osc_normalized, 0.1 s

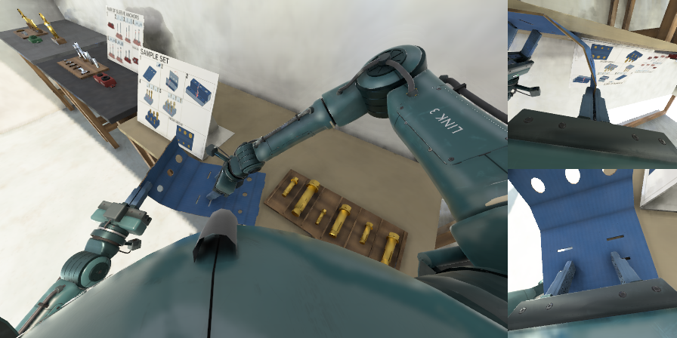R 448 67 16, 21 55 -81, 93 -36 0, 67. L 422 243 100, 93 -36 0, 36 93 11, 2. Base. Head -9 52. Camera 103 -11 524, 62 -9 -78, -15 -99 0

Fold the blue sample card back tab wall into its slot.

[0.000, 0.000, 0.000, 0.000, 0.000, 0.000, -0.17, -0.011, -0.030, 0.007, 0.106, -0.043, 0.000, 0.99, 0.000, 0.000, 0.000, 0.000, 0.000]
